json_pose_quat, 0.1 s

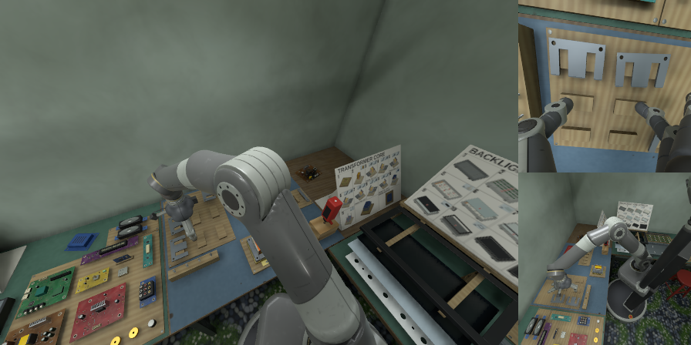R 350 545 61, 1 1 -100, 76 65 1, 103, tips 0 -65 176, 30 125 157, 0 62 178, -30 121 160. Base. Camera 21 173 735, 72 14 -68, 20 -98 0
{"arm": {"position": [0.350, 0.545, 0.061], "rotation": [0.004, 0.416, 0.909, 0.006], "gripper": 0.103, "thumb": [0.000, -0.065, 0.176], "index": [0.030, 0.125, 0.157], "middle": [0.000, 0.062, 0.178], "ring": [-0.030, 0.121, 0.160]}, "base": [0.000, 0.000, 0.000]}

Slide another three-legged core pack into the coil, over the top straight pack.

{"arm": {"position": [0.359, 0.596, 0.057], "rotation": [0.005, 0.410, 0.912, 0.012], "gripper": 0.104, "thumb": [0.000, -0.065, 0.175], "index": [0.030, 0.124, 0.157], "middle": [0.000, 0.063, 0.178], "ring": [-0.030, 0.125, 0.157]}}
